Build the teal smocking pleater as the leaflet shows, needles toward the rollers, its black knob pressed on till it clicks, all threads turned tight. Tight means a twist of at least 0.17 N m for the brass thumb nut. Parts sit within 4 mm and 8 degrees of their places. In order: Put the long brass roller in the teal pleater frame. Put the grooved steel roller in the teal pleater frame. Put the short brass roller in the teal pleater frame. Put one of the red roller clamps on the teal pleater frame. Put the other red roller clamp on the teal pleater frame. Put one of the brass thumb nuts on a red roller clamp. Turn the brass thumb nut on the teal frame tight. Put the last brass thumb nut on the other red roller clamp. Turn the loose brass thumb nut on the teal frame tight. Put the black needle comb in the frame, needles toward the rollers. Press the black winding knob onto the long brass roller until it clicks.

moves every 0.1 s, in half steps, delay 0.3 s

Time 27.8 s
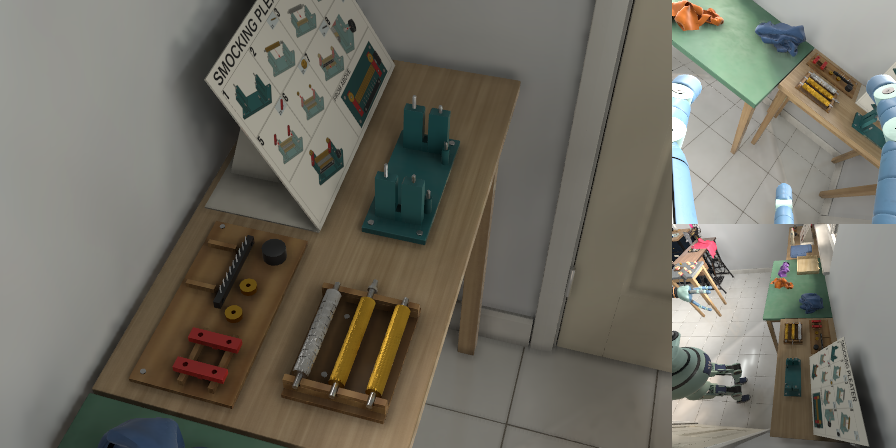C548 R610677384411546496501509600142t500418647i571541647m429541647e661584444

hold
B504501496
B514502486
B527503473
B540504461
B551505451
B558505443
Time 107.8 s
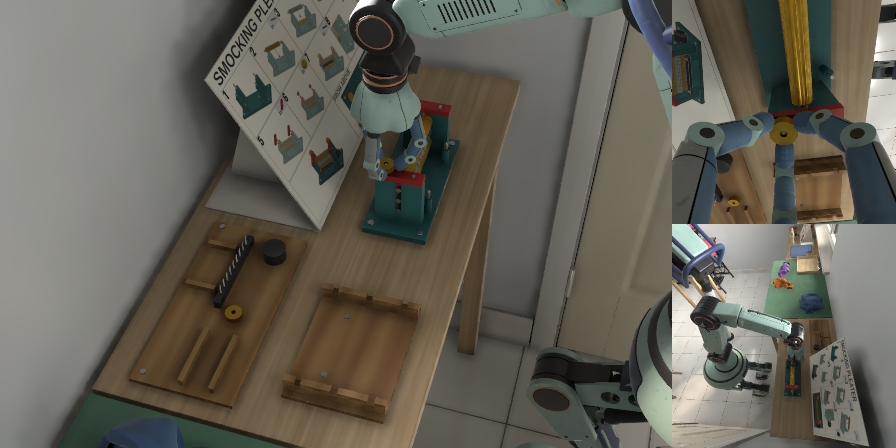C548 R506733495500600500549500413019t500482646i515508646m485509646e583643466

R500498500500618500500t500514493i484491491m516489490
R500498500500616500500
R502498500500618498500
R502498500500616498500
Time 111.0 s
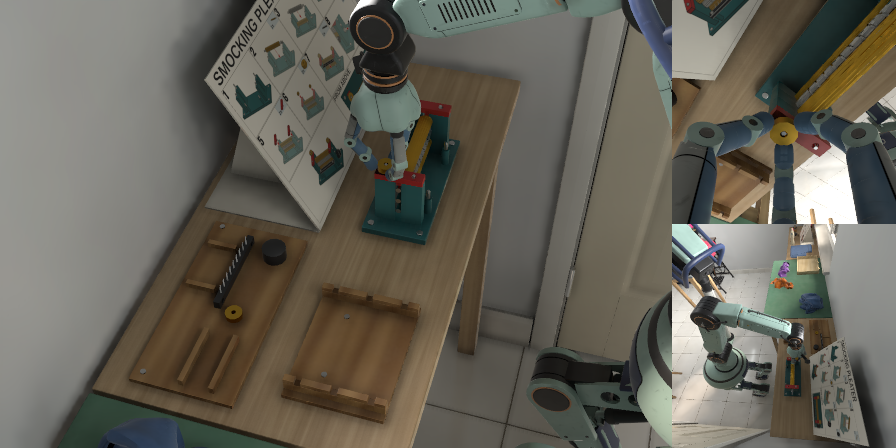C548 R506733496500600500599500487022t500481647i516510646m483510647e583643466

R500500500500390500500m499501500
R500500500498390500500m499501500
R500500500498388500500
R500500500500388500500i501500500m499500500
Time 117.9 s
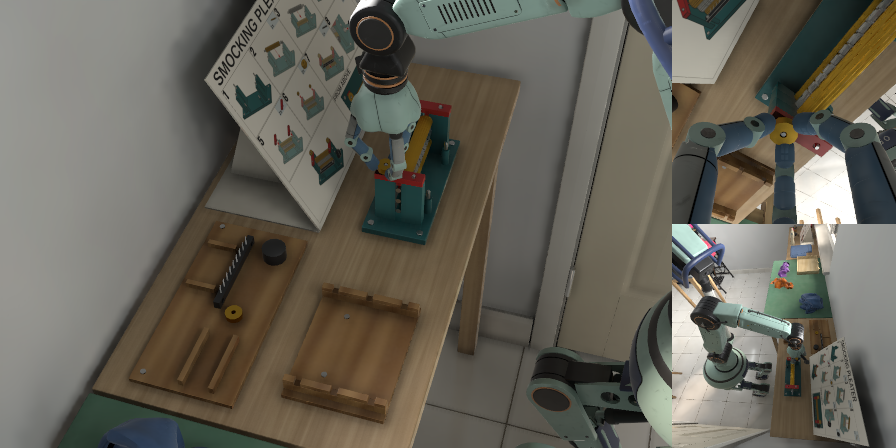C548 R506734496500600500598500481018t500483646i515509646m486509646e583643466

R500502500500478500500t500497500i503502500m498502500
R500502500498442500500t500496500i503502500m497502500
R500502500498408500500
R500500500500392500500
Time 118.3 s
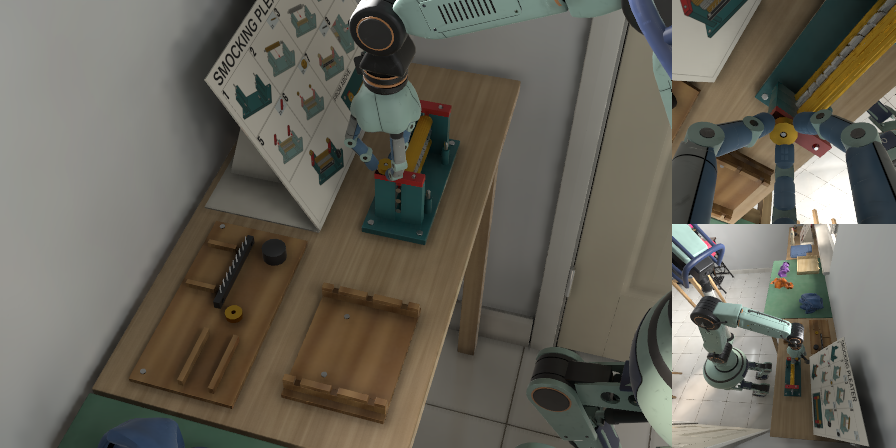C548 R506734496500600501599500485020t500482646i516509646m484510646e583643466

R500500500500390500500t500499500m498501500
R500498500500388500500t500499500i501501500m498500500
R500500500498388500500
R500500500498388500500t500499500
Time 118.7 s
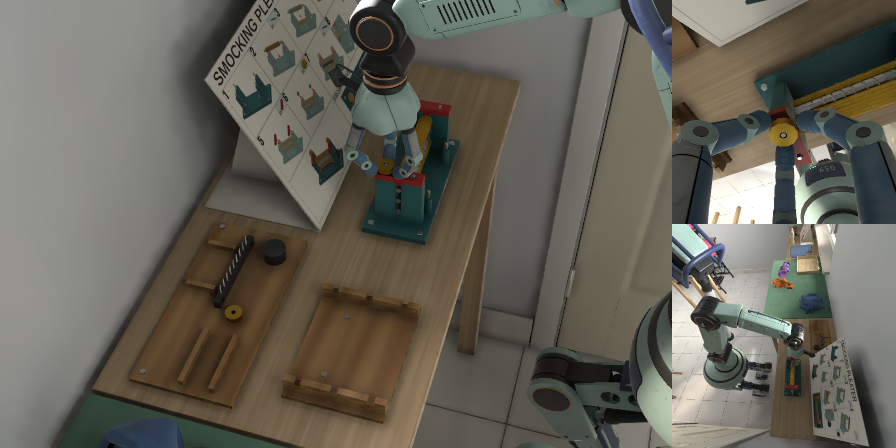C548 R506734496500600500591500542027t500478646i519511646m482512646e583643467

R500500500500390500500
R500500500500388502500
R500500500498388500500
R500500500498388500500
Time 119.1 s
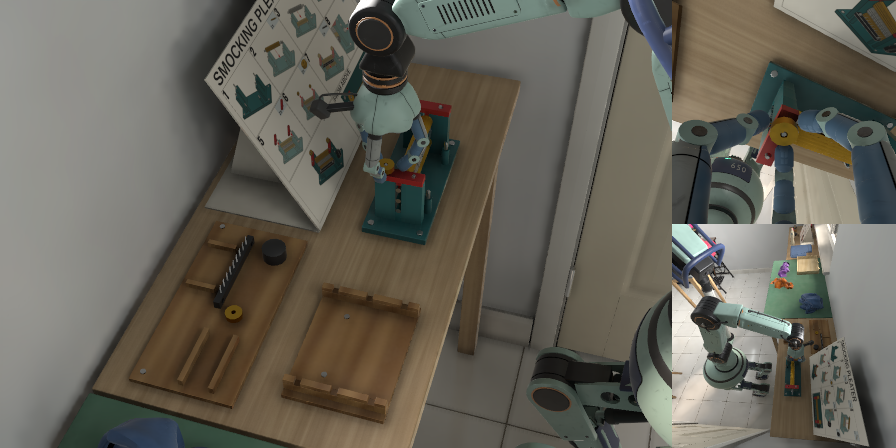C548 R506734496500600500530500596029t500477646i519512646m480512647e583643467

R500500500500388500500
R500500500500388500500i501500500
R500500500500388500500
R500500500498390500500
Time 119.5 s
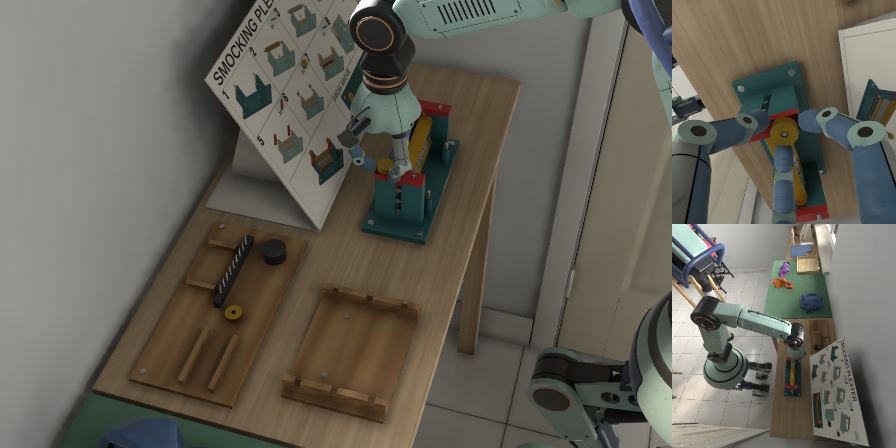C548 R506734495500600500449500586030t500477646i520512646m480512647e583643466

R500500500498388500500
R500500500500388500500
R500500500500390500500
R500500500500390500500
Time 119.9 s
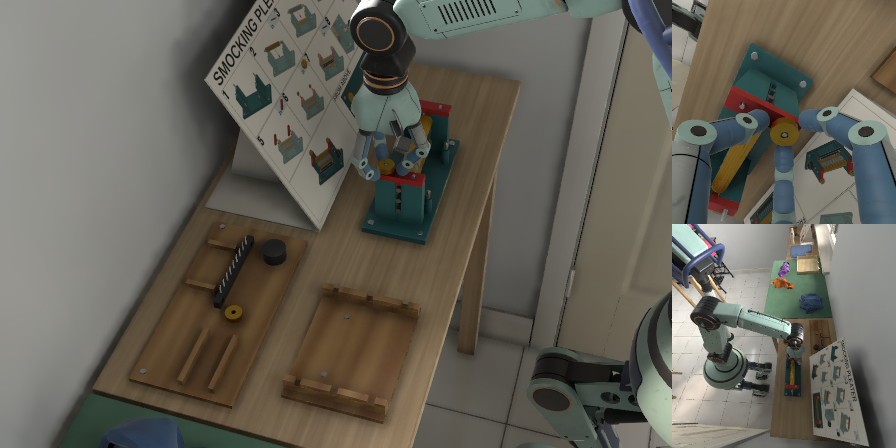C548 R506734495500600500402500520030t500477646i520512646m480512647e583643466

R500500500500388500500
R500500500500388500500
R500500500500388500500
R500500500500390500500
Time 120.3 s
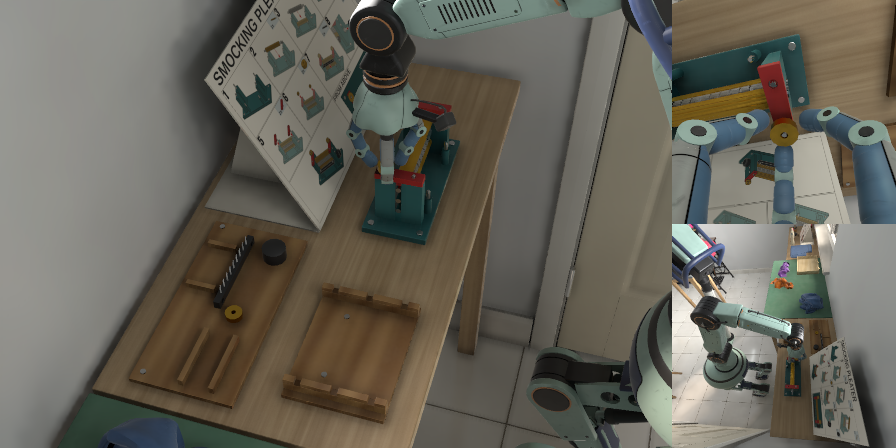C548 R506734496500600500420500441030t500477646i520512646m480512647e583643466

R500500500498390500500
R500500500498388500500
R500500500500390500500
R500500500500390502500
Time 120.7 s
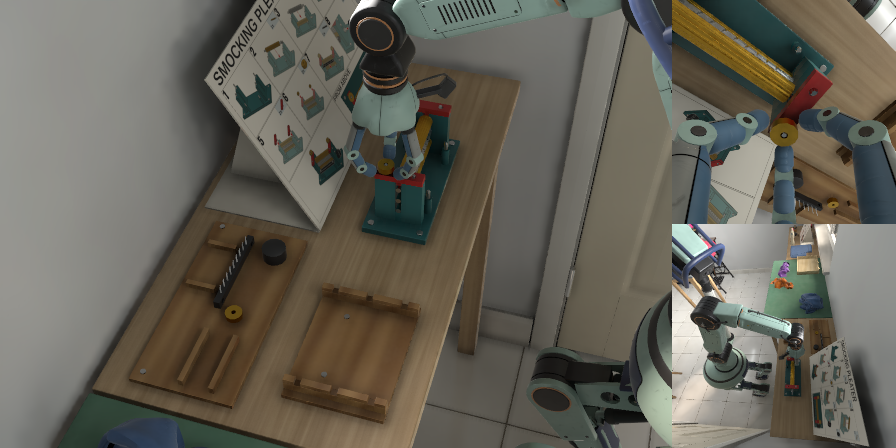C548 R506734496500600500490500400030t500477646i520512646m480512647e583643466

R500500500500396502500
R500500500500434500500
R500500500500476500500
hold
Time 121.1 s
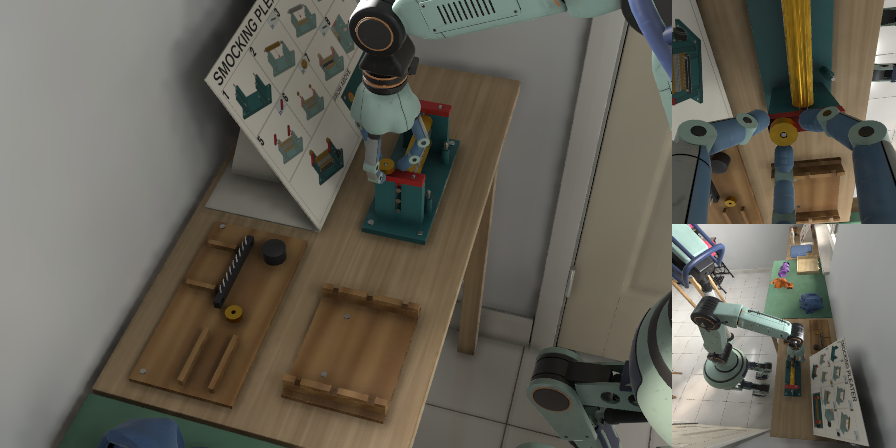C548 R506734495500600500567500425030t500477646i520512646m480512647e583643466

hold
Rt500504500i497498500m504498500
R500500500500502500500
R500500500500506500500t500504500i497498500m504498500
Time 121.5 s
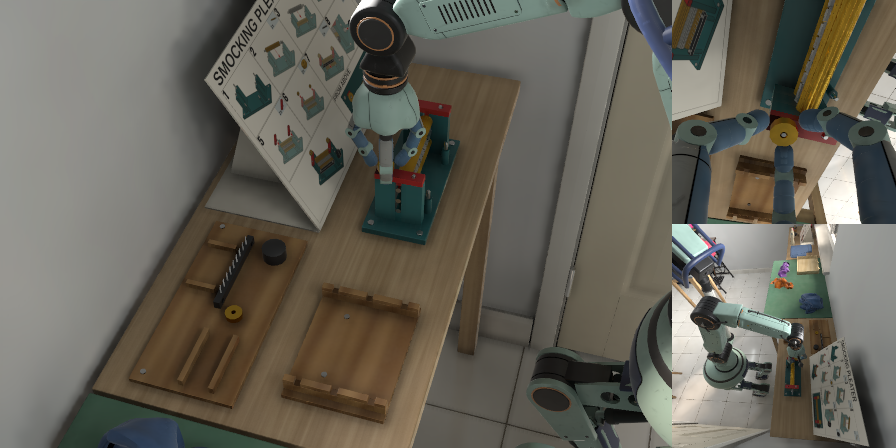C548 R506734496500600500586501448030t500477646i520512646m480512647e583643466

R500500500500510500500t500504500i496498500m504497500
R500500500500518500500t500499500m502499500
R500500500500532500500i496498501m500500499
R500500500500568500500t500503499i498499499m504498498
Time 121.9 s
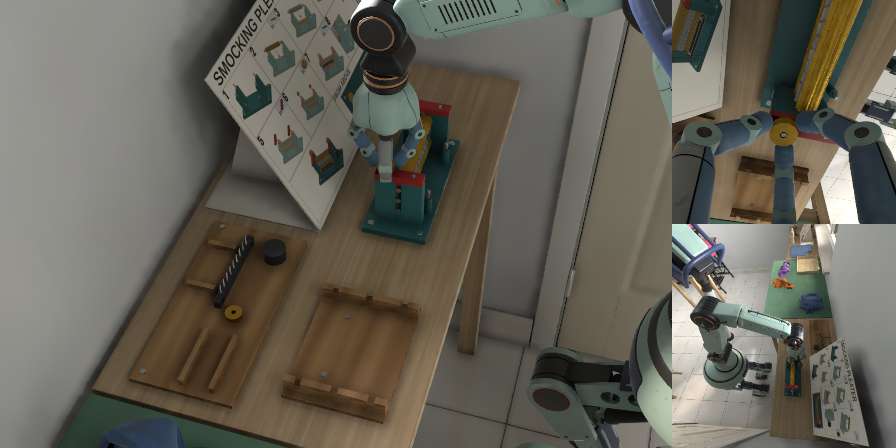C548 R506734495499600500584501446023t500480646i518510646m483510647e583643466

R500500500500600500500t500509497i492496495m510494495
R500500500500616498500t500512495i487494492m515491492
R500500500500620498500t500512495i485493492m516490492
R500500500500620500500t500512494i484493491m517489490
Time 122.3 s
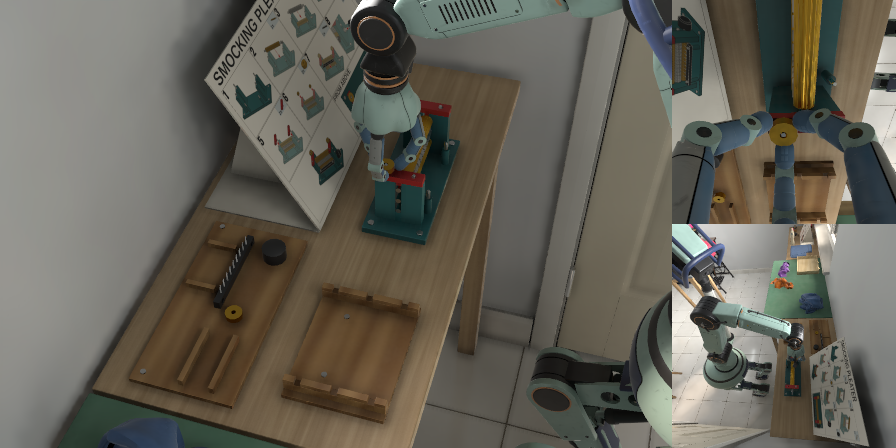C548 R506734496499600500558500419021t500481646i516508647m484510646e583643466

R500498500502620500500t500512494i483493491m517488490
R500498500502618498500i482494491
R500498500500618500500m517487490
R500498500500618500500
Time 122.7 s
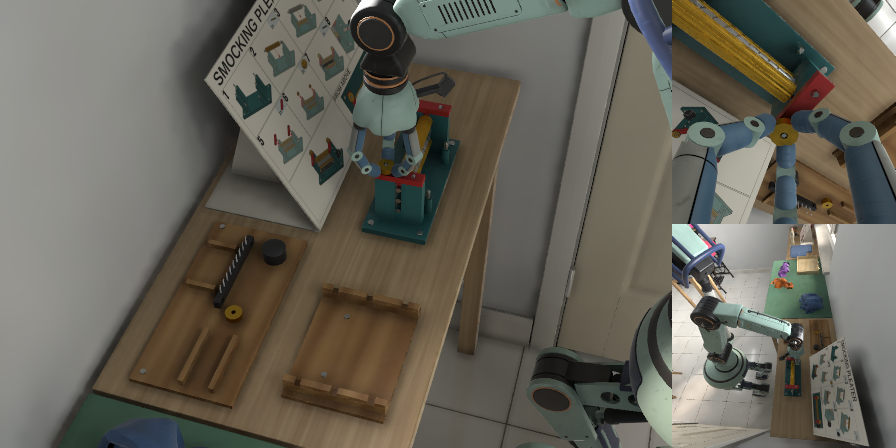C548 R506734496499600500474500404018t500483646i516507646m486510646e583643466

R500498500500620500500
R500498500500618500500
R500498500500620500500
R500498502500620500500
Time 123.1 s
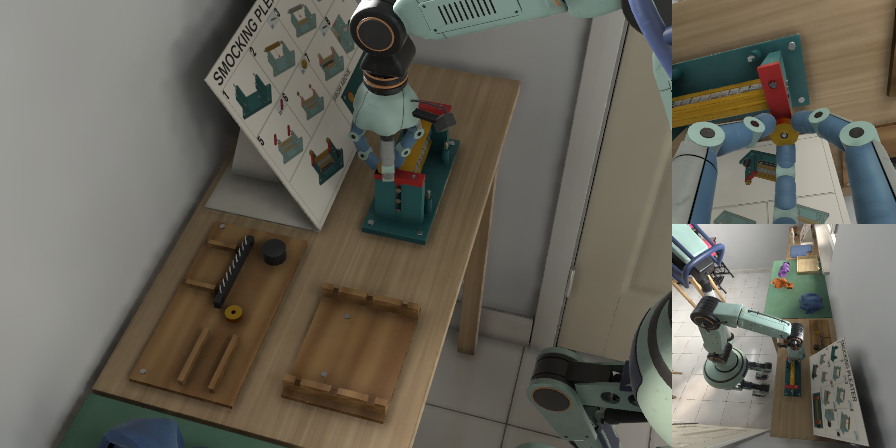C548 R506734495500600500409500459018t500483646i516507646m486510646e583643466

R500498502500618500500
R500498500500618500500
R500498500500618500500i482495491m517487489
R500498500500620500500
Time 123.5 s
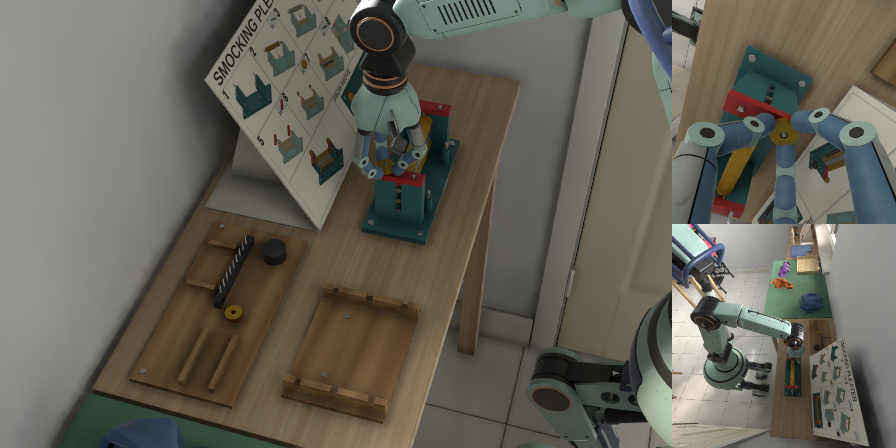C548 R506734495500600500411500545018t500483646i516507646m486510646e583643466

R500498500500618500500
R502496500500620500500
R502496500500618500500
R502498500500618500500
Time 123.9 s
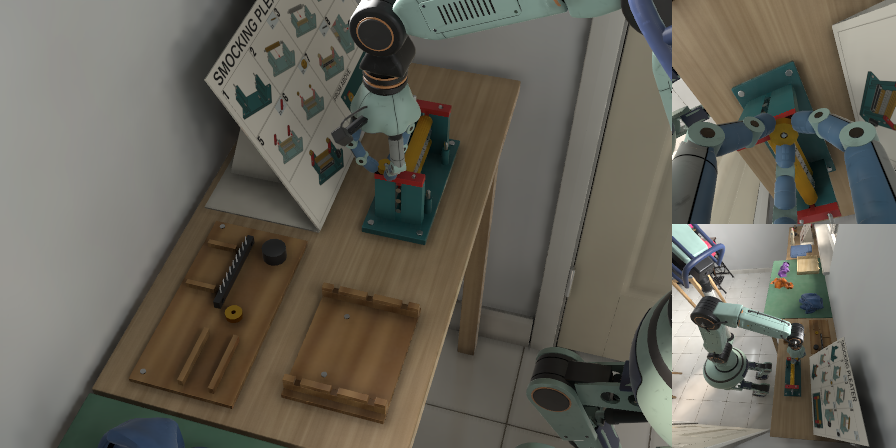C548 R506734495500600500479500598018t500483646i516507646m486510646e583643466

R502496500500620498500
R502496500502620498500i482496491
R500496500502620500500
R502496500502620500500
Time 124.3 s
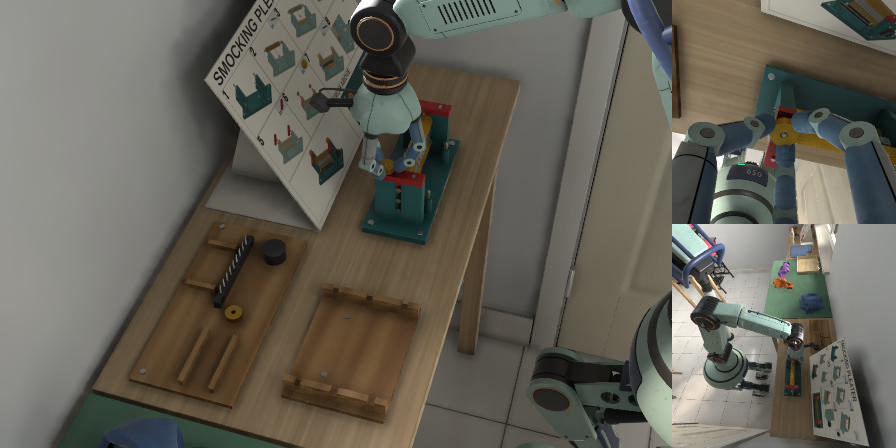C548 R506734495499600500561500579018t500483646i516507646m486510646e583643466

R502496500500610500500
R500496500500568500500
R500496500500524500500
hold
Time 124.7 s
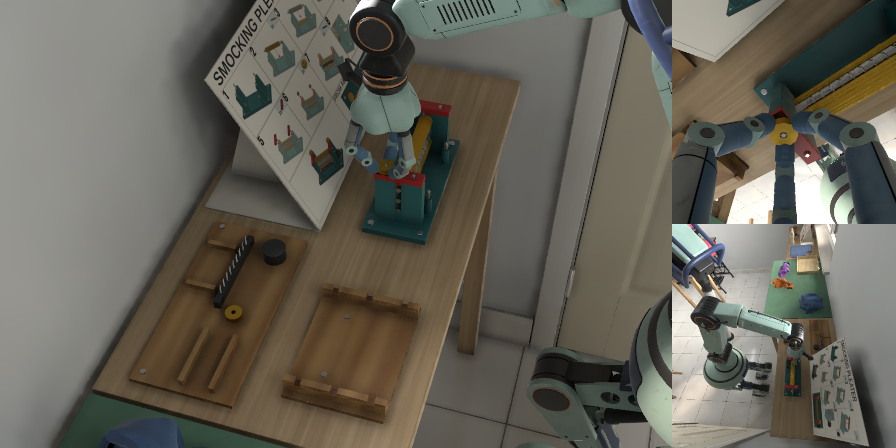C548 R506734496500600500600500502018t500483646i515507646m486509646e583643466

hold
R500496500500498500500t500510496i487496494m514490492
R500496500500494500500t500503499i495499499m505497498
R502496500500490500500t500499500i501501500m499500500
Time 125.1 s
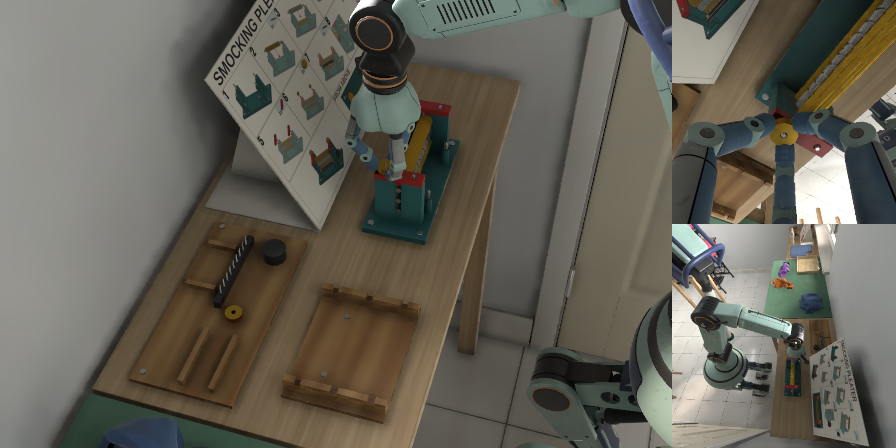C548 R506734496500600500598500482018t500483646i515507646m486509646e583643467

R502498498500480500500t500497500i503501500m498501500
R500498498500442500500t500496499i503502499m497502499
R500500500500404500500
R500500500500386500500t500499500m497502500
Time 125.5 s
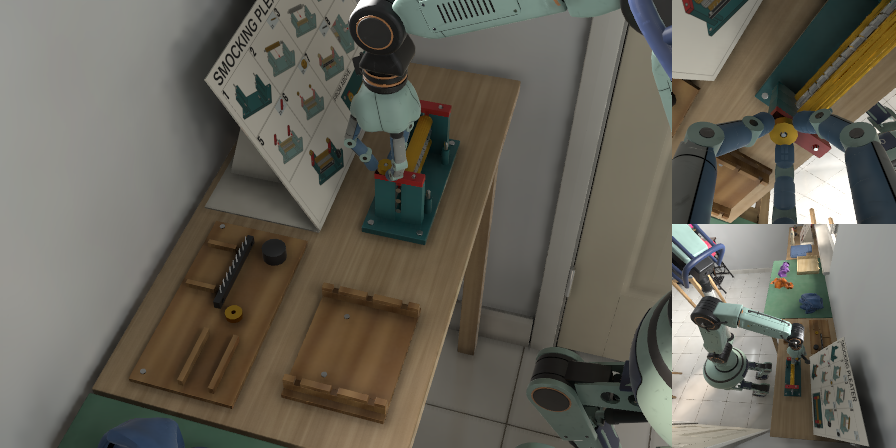C548 R506734496500600500599500487021t500481646i516508646m484510647e583643467

R500500500500382500500t500499500i501501500
R500500500498380500500t500499501i501501501
R500500500498382500500i501501501m499500500
R500500500498382502500t500499501i501501501
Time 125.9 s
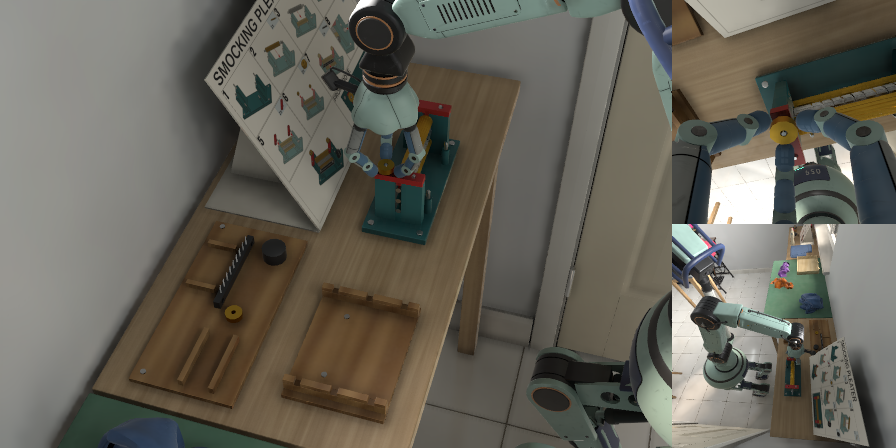C548 R506734495500600500584500555027t500478646i519510646m481512646e583643466

R500500500500382502500
R500500500500380500500
R500500500500382500500
R500500500500382500500
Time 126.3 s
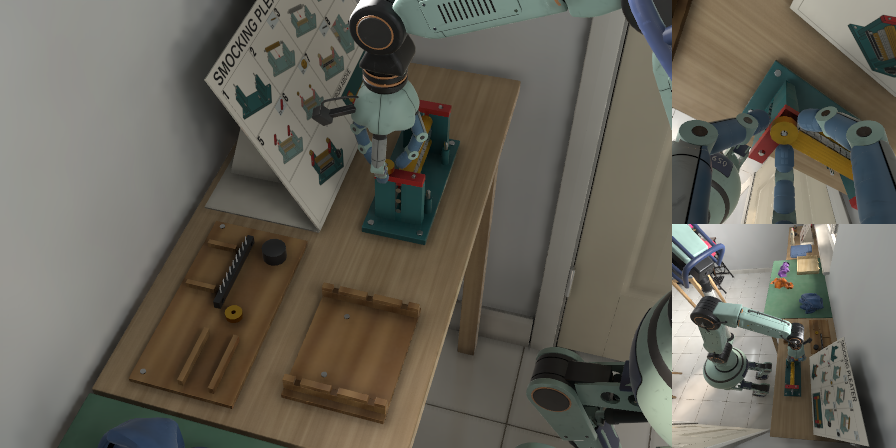C548 R506734495499600500511500599030t500477647i520511647m480512647e583643466

R502500500500382500500
R500500500498382500500
R500500502498384500500
R500500502500382500500
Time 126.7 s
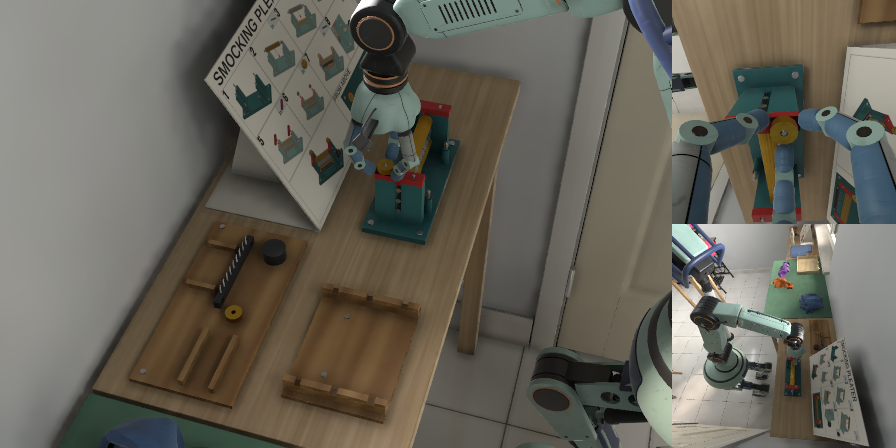C548 R506734495499600501429499571030t500477647i520511647m480512647e583643466

R500500500500382500500
R500500498500380500500
R500500500500380500500
R500500500500382500500
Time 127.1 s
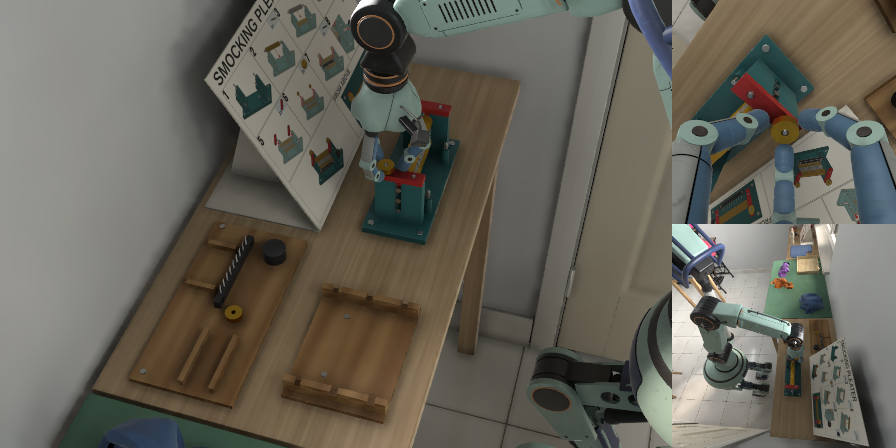C548 R506734496499600500400499491030t500477647i520511647m480512647e583643466

R500500500500382500500
R500500500500382500500
R500500500500382500500
R500500500500382500500
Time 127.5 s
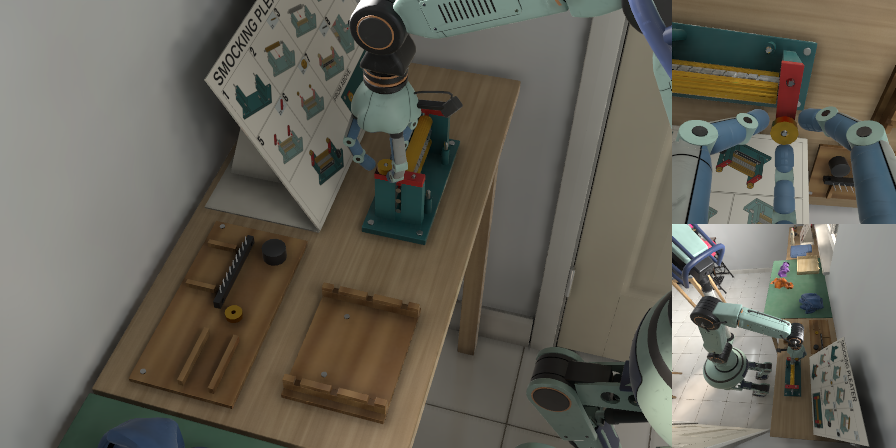C548 R506734496500600500444500417030t500477647i520511647m480512647e583643466

R500500500500380500500
R500500500498382500500
R500500500498390500500
R500500500500430500500
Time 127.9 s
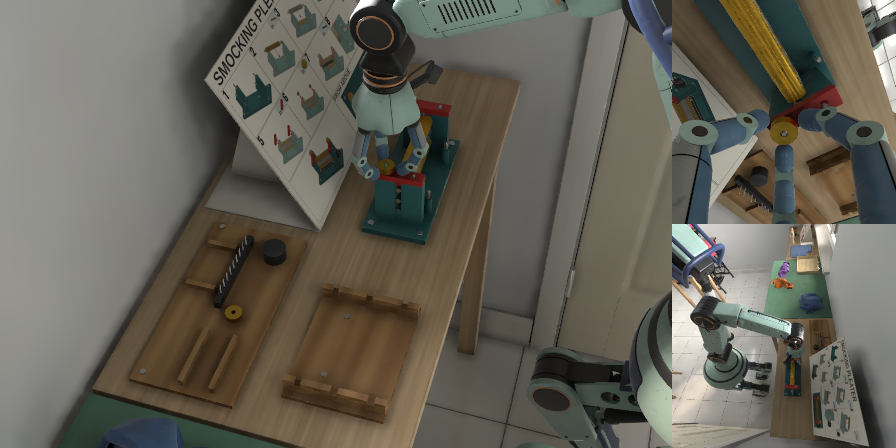C548 R506734496500600500529500404030t500477647i520511647m480512647e583643466

hold
hold
hold
Rt500505500i495498500m504497500
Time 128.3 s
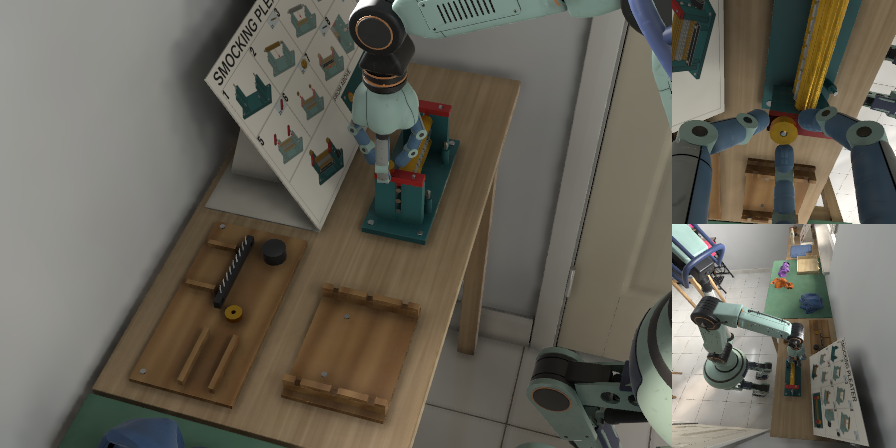C548 R506734495500600500581500441030t500477647i520511647m480512647e583643466

R500500500500502500500
R500500500500506500500t500506500i495497500m504497500
R500500500500510500500t500501500i495497500m504497500
R500500500500518500500i497498500m501500500
R500500500500532500500t500511495i487493493m512493494
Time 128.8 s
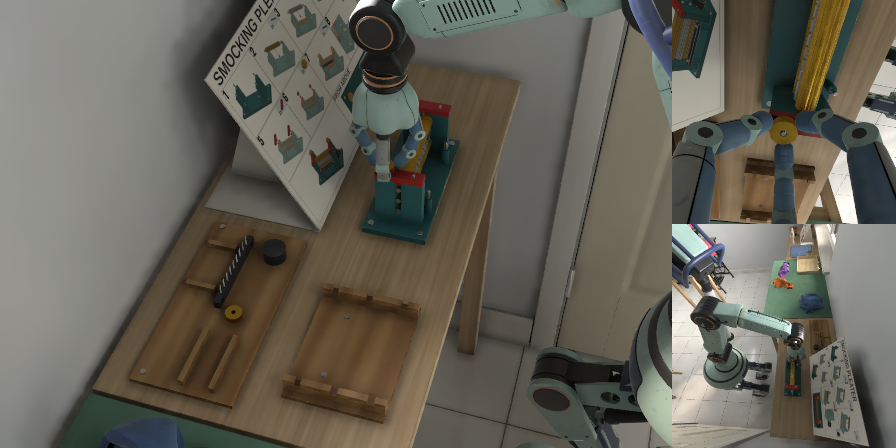C548 R506734495500600500580500440023t500481647i516510647m483510647e583643466

R500502500500562500500t500521489i477487484m523487485
R500502500500592500500i476488484m523486485
R500500500500608500500t500520489i475488483m523484484
R500498500502608500500t500522488i472488481m525482481
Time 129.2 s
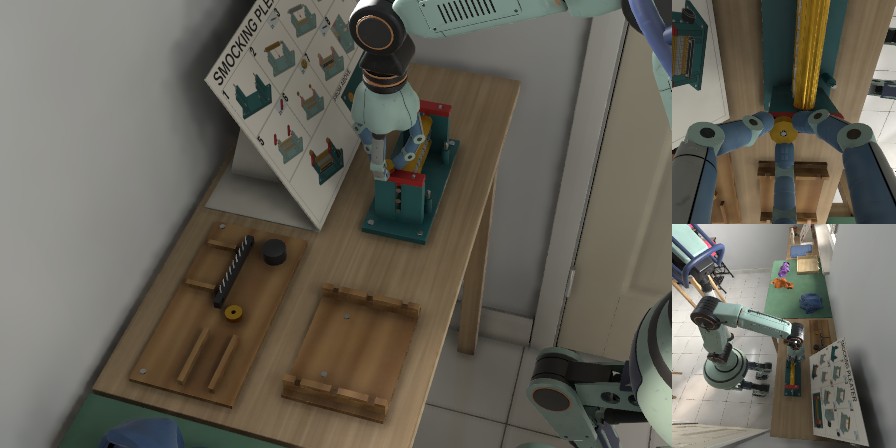C548 R506734496500600500566500425019t500482647i515507647m485510647e583643466

R500498500502610500500t500524486i469487478m527480478
R500500500500610500500t500524485i468487476m528479476
R500500500500610500500m528479477
R498498500500612500500t500524486
